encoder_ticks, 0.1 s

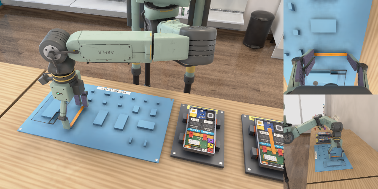R joints -33 108 84 109 71 90 13, 646 -189 884, 0 0 -100, 100 0 0, 94. Torso joints 587. Camera 1108 159 1433, -73 -20 -66, -26 97 0
1677,3278,3003,3285,2856,3070,2194,94,587

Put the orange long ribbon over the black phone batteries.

1677,3279,3002,3284,2855,3071,2195,92,587
